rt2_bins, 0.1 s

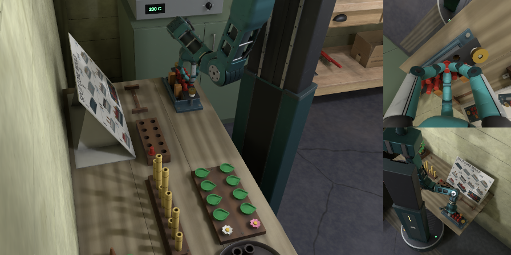R -41 -336 909, 0 1 -100, 100 -10 0, 8, tips 0 -13 152, 11 6 152, -11 6 152. Base. Camera 910 544 1741, -57 -51 -64, -70 71 6

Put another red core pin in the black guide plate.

0 128 128 128 128 128 128 255 128 128 128 128 128 128 128 128 128 128 128 128
